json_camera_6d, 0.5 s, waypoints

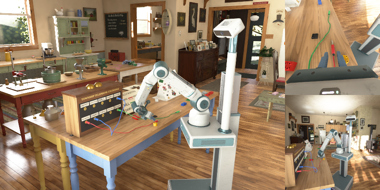R 79 192 1883, 54 47 70, 71 19 -68, 28. Base. Camera 746, -1 -96 -27
{"arm": {"position": [0.079, 0.192, 1.883], "rotation": [0.450, -0.862, 0.232, 0.710, 0.188, -0.679], "gripper": 0.028}, "base": [0.000, 0.000, 0.000]}

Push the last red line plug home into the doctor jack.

{"arm": {"position": [0.092, 0.194, 1.895], "rotation": [0.443, -0.864, 0.241, 0.723, 0.185, -0.666], "gripper": 0.023}, "base": [0.000, 0.000, 0.000]}
